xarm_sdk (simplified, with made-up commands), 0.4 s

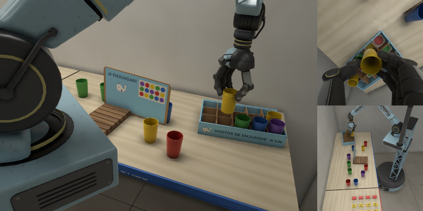R 776 119 195, 0 0 -100, 7 100 0, 50, tips 0 -35 175, 30 29 177, 0 38 179, -30 30 177. Base. Camera 47 -386 584, 53 70 -49, 82 -58 5
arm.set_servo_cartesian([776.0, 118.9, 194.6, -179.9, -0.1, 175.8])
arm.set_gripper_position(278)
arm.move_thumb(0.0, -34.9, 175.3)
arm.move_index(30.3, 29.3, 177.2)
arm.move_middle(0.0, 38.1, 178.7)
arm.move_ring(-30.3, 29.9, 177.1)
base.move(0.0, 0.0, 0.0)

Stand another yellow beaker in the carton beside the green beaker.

arm.set_servo_cartesian([777.4, 116.1, 156.0, -181.5, -0.2, 174.6])
arm.set_gripper_position(194)
arm.move_thumb(0.0, -29.8, 174.3)
arm.move_index(30.3, 29.2, 177.3)
arm.move_middle(0.0, 29.1, 177.3)
arm.move_ring(-30.3, 29.7, 177.2)
